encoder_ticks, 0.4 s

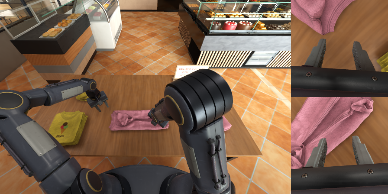R joints -58 46 -39 123 -6 8 72, 425 -67 943, 37 0 -93, -59 -77 -24, 44. L joints 37 46 39 88 -50 59 -126, 525 288 939, 4 -10 -99, -55 83 -11, 47. Torso joints 581. Base. Head 0 49. Camera 51 2 1592, 66 0 -75, 0 -100 0
1394,2567,1603,3449,1975,2139,2872,44,2464,2574,2495,3052,1480,2721,620,47,581,0,0,2048,2048,2602

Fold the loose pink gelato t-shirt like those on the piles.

1282,2661,1646,3352,1917,2205,2969,48,2466,2599,2505,3036,1447,2704,527,47,581,0,0,2048,2050,2602
